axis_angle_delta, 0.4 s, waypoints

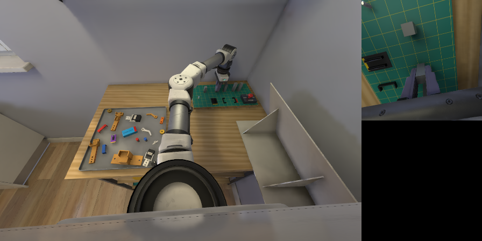R 861 -281 49, 0 -1 -100, 100 0 0, 15. Base. Head -3 54. Camera 245 -6 570, 58 -3 -81, -6 -100 0

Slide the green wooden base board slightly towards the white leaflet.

position: -2.4 2.6 0.0; rotation: 0.77 -0.64 0.03 0.5; gripper: 0.0
base: 0.0 0.0 0.0
